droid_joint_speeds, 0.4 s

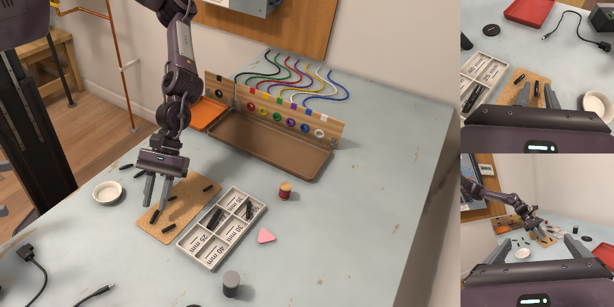R joints -1 78 -48 115 8 38 -134, 395 -146 965, 39 92 -8, 92 -39 1, 110. L joints 34 47 -60 93 -37 -7 -135, 518 90 825, 34 -61 -72, -87 -49 0, 28. Torso joints 771. Camera 985 -156 1455, -50 53 -68, 71 71 3

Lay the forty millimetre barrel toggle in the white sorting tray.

[0.00, 0.00, 0.00, 0.00, 0.00, 0.00, 0.00, 0.00, 0.01, -0.13, -0.05, -0.19, 0.05, 0.06, -0.10, 1.00, 0.000]
